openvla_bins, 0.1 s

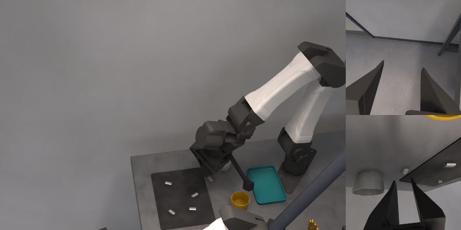R 102 159 1640, -47 37 80, -58 56 -59, 30. L -186 353 1300, -45 13 88, 89 12 44, 75. Camera 2112, 0 -73 -68

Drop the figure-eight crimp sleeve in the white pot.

129 128 128 127 137 136 102 128 128 128 128 128 128 255
